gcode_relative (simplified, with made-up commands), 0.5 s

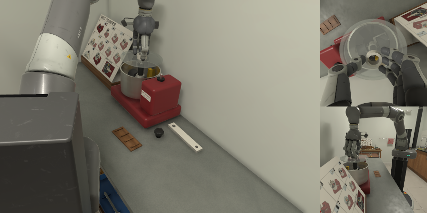R 679 -303 283, 3 0 -100, 100 0 3, 43, tips 0 -34 176, 30 28 178, 0 32 178, -30 27 177. Base. Camera -336 -137 691, 79 -23 -57, -20 -97 12

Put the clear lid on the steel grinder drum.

G91 G1 X-0.2 Y0.1 Z-29.6 A0.0 B0.0 C0.0 S28.1
M100 (thumb) 0.0 -3.1 0.6
M100 (index) 0.0 1.4 0.0
M100 (middle) 0.0 1.4 0.7
M100 (ring) 0.0 1.1 -0.1
